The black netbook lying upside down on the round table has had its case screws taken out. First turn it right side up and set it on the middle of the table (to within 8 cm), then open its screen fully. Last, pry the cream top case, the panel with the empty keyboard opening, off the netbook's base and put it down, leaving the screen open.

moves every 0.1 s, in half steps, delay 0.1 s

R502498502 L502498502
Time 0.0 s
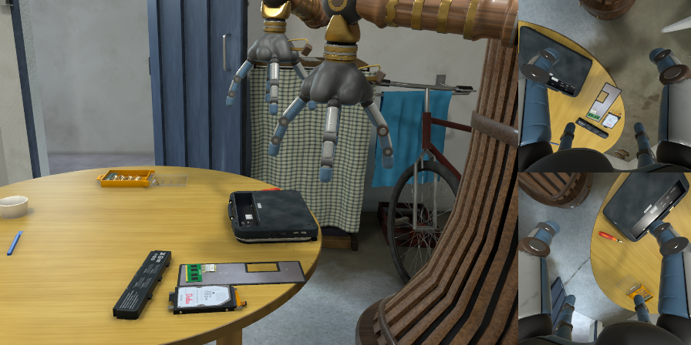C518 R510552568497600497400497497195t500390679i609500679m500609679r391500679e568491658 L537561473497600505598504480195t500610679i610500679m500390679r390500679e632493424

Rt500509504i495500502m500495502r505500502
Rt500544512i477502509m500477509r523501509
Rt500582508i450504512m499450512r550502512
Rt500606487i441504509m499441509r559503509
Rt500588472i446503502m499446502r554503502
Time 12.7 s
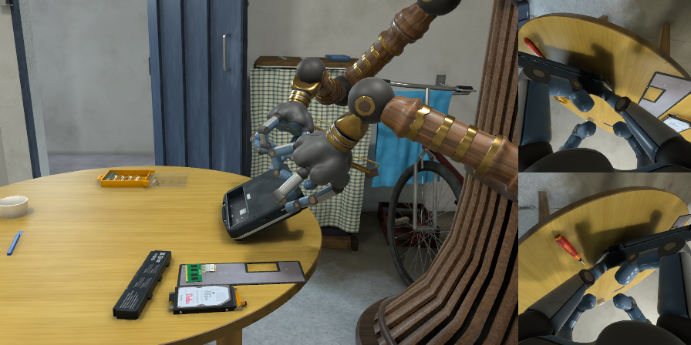C518 R511589550461581456445441440021t500493682i534500632m500534632r466500632e578558674 L518589484453581535566559454020t500506682i535500632m500466632r466500632e644561423

R440440478489514511500t500516490 L434440511509486511500t500484491
R438450479494498503500t500516490e446470482 L434450513504500504500t500485491e419504510
R444462480498486496500t500515491 L438462514500514496500t500486491e403492502
R456472481503476492500t500514491 L450476517499524490500e405472484
R468482483505472488500 L462484518497528490500t500487491
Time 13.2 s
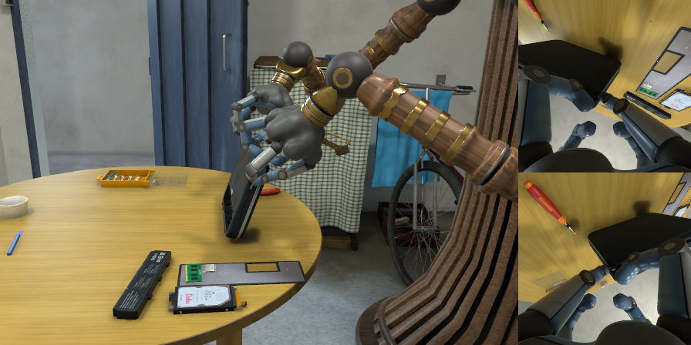C518 R493576549454578458443437447015t500499679i534500632m500534632r466500632e568553669 L500576481447578532567562460015t500501679i535500632m500466632r466500632e627562425

R472486481503472486500 L466486517497528488500t500486491
R472486481504472484500t500514491 L464488514499526486500
R466488482502476480500 L460490516502524480500t500484490
R459490484498482476500 L454492515504520476500
R452492483499486474500t500515490 L446494513507514475500t500483490
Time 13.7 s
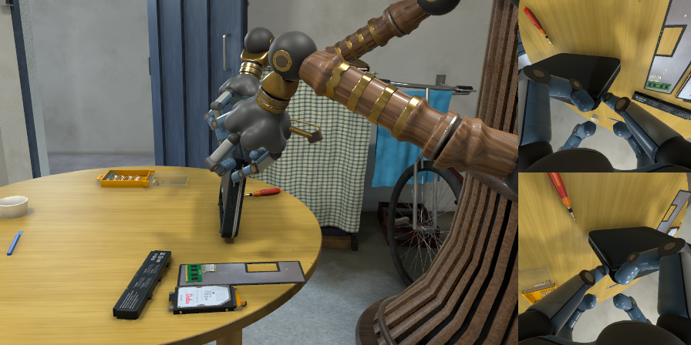C518 R483574548477587456449450430016t500499679i534500632m500534632r466500632e551537666 L490574480469587539565549442017t500502680i535500632m500466632r466500632e604546416

R444496480499490474500t500515490 L438498512507510475500t500483490
R430502477498494478500t500515490e445458432 L424504512506508481500t500484490e394442529
R418510475497498486500e451460427 L410510511505504488500
R414518475496502498500e461472428 L402518510502502498500
R414524475495504506500e473484433 L400524512501504506500
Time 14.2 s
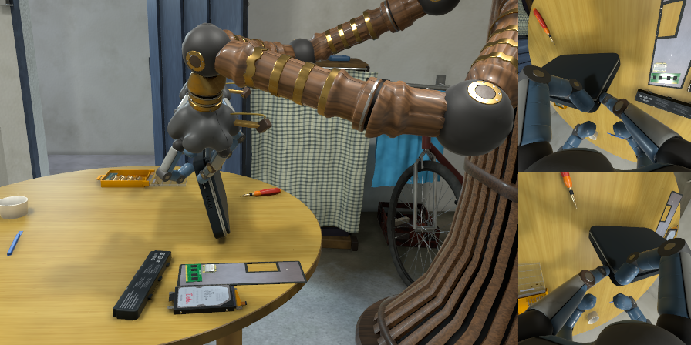C518 R464575546501590456445464425014t500500678i534500632m500534632r466500632e537524651 L471575478492589544569537438014t500500679i535500632m500466632r466500632e577530420

R416526475495504512500t500514491e477488433 L402526512501504512500t500486490
R418530473496504516500e481492432 L404532512500504516500
R420534474496506518500e485494432 L404536512500504518500
R420540476496506520500e487496428 L406540514500502520500
R424546478496504522500e490498427 L410546515498500524500
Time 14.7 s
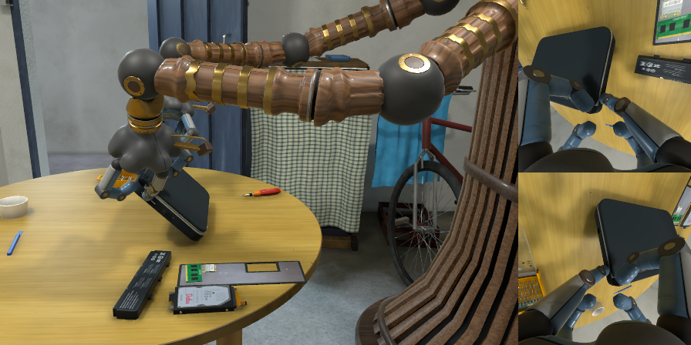C518 R439585544492589456445459427015t500500679i534500632m500534632r466500632e531520635 L443585475487589544563542435014t500500678i535500632m500466632r466500632e558522435

R432552477496504522500 L420552518500498524500
R450554479496506522500 L440556518502490522500
R468556481494508521500 L460558520502482520500
R484548480492512519500 L478550522504482517500t500486491
R496538481491514513500 L490540523505486511500t500486491
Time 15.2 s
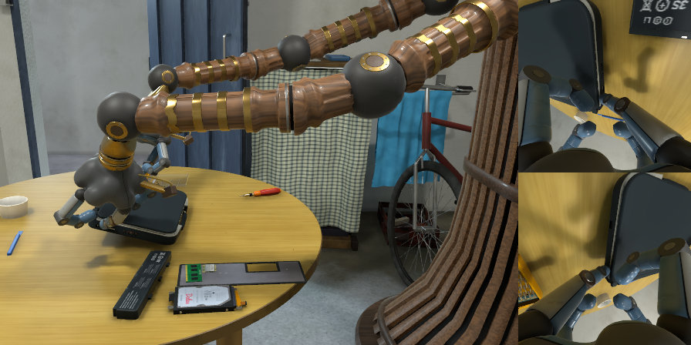C518 R420601542475586456449449430014t500500678i534500632m500534632r466500632e531523622 L423601474468586541560551438014t500499678i535500632m500466632r466500632e550524448

R502526482491510509500 L496526524505490509500
R504516482491506507500t500514492 L500516524505492507500t500487492
R506508481 L502510522506494505500t500488492
R508504481494500503500t500512492 L502506522
R506502481t500512492 L502504524504500502500t500491494
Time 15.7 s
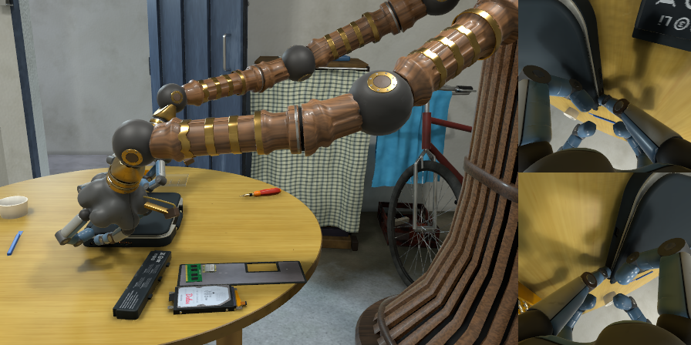C518 R418609543465582455447443437011t500504677i534500632m500534632r466500632e534529623 L421609474459583538563556446010t500496676i535500632m500466632r466500632e554531448

L499500526
Rt500509494 Lt500494496
Lt500495497
Rt500508494 L501498526t500496498
R507496489t500507495 L502498516t500497498
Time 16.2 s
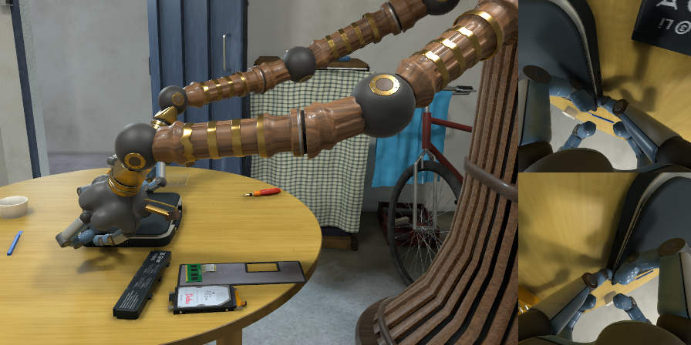C518 R418610543464581454447442438009t500506676i534500632m500534632r466500632e534530623 L421610473458582538563557447009t500494675i535500632m500466632r466500632e554532448

R508494501t500506496 L504498504t500498498
R507492511498500500500t500503497 L505496494
R508490519t500502498 L507492487500502500500t500501501
R524490519500498498500t500494504e503502524 L526488487498504498500t500506504e503494486
R545486509502496498500t500491506e506504537 L545486495498508498500t500507504e521506468
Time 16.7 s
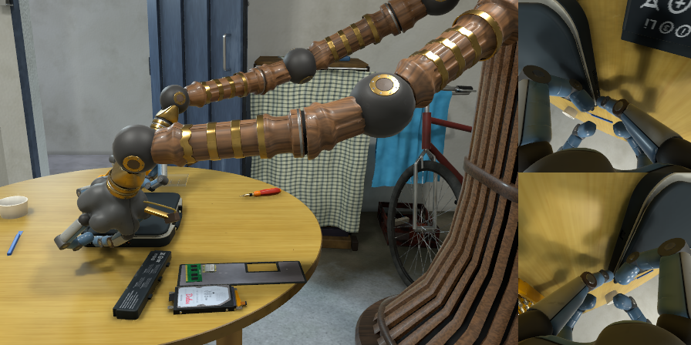C518 R419609545464581454447442438005t500509672i534500632m500534632r466500632e535532627 L422610471459582540562557446008t500494675i535500632m500466632r466500632e554532448

R562482504504494496500t500492505 L561480498498514496500t500505503
R572480501505494494500 L572478503496516496500
R572482499503496494500 L574484508496512496500
R569488497503498494500 L567488509500508496500
R557496492500502496500 L555494514502502498500e537520478
